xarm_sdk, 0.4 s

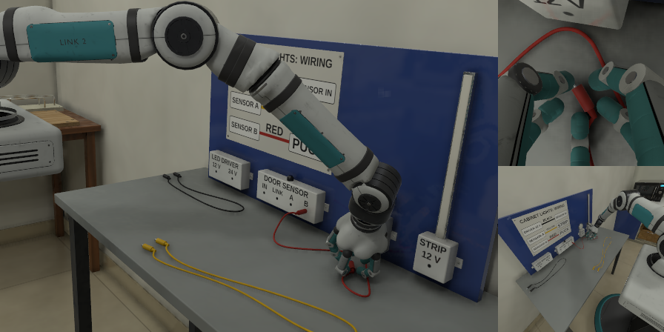R 677 -343 823, 38 39 -84, -59 -60 -54, 31, tips 0 -23 147, 24 -7 147, 15 18 146, -15 19 146, -24 -8 147. Base. Camera -113 -912 1301, 62 73 -29, 77 -64 5
arm.set_servo_cartesian([677.2, -343.2, 823.0, -147.1, 0.0, -44.3])
arm.set_gripper_position(168)
arm.move_thumb(0.0, -23.3, 147.0)
arm.move_index(23.5, -7.4, 147.2)
arm.move_middle(14.5, 18.4, 146.3)
arm.move_ring(-15.0, 18.7, 146.1)
arm.move_little(-23.8, -7.8, 146.9)
base.move(0.0, 0.0, 0.0)

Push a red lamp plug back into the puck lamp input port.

arm.set_servo_cartesian([674.2, -344.9, 816.2, -147.0, 0.0, -44.3])
arm.set_gripper_position(62)
arm.move_thumb(0.0, -12.5, 146.0)
arm.move_index(12.3, -3.6, 146.2)
arm.move_middle(8.1, 10.5, 146.5)
arm.move_ring(-7.6, 10.8, 146.3)
arm.move_little(-12.6, -3.8, 146.0)
base.move(0.1, 0.0, 0.0)
